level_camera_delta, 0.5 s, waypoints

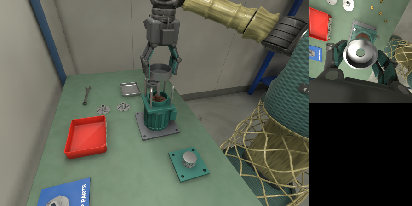R 27 212 452, 0 100 0, 96 0 29, 80. Camera 1234, 3 61 79, 100 -5 0

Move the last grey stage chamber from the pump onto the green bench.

R487511343501500500490
